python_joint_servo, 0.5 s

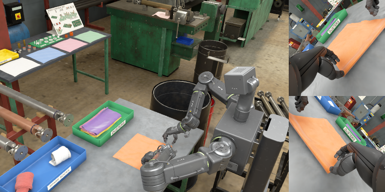R joints 97 35 -124 135 28 -69 105, 409 -67 874, 5 2 -100, 97 26 5, 29, tips 13 19 104, 17 60 105, 3 60 105, -10 60 102, -23 62 92. L joints 95 60 -124 139 25 -60 87, 410 161 874, 5 -1 -100, -96 26 -6, 29, tips 13 -18 104, 18 -60 105, 3 -60 105, -11 -61 102, -23 -62 92. Torso joints 701. Base. Camera -75 1180 2010, 40 -75 -53, -86 -51 6
right.servo_j([1.695, 0.612, -2.169, 2.354, 0.496, -1.206, 1.834])
right.gripper.move(0.029)
right.move_thumb(0.013, 0.019, 0.104)
right.move_index(0.017, 0.060, 0.105)
right.move_middle(0.003, 0.060, 0.105)
right.move_ring(-0.010, 0.060, 0.102)
right.move_little(-0.023, 0.062, 0.092)
left.servo_j([1.650, 1.043, -2.156, 2.427, 0.429, -1.047, 1.519])
left.gripper.move(0.029)
left.move_thumb(0.013, -0.018, 0.104)
left.move_index(0.018, -0.060, 0.105)
left.move_middle(0.003, -0.060, 0.105)
left.move_ring(-0.011, -0.061, 0.102)
left.move_little(-0.023, -0.062, 0.092)
torso.move(0.701)
base.move(0.000, 0.000, 0.000)

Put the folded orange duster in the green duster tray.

right.servo_j([1.614, 0.580, -2.206, 2.324, 0.376, -1.228, 1.890])
right.move_index(0.018, 0.061, 0.105)
left.servo_j([1.552, 1.025, -2.166, 2.384, 0.297, -1.033, 1.571])
left.gripper.move(0.030)
left.move_thumb(0.013, -0.017, 0.105)
left.move_index(0.018, -0.061, 0.105)
left.move_middle(0.004, -0.060, 0.105)
left.move_ring(-0.010, -0.061, 0.102)
torso.move(0.703)
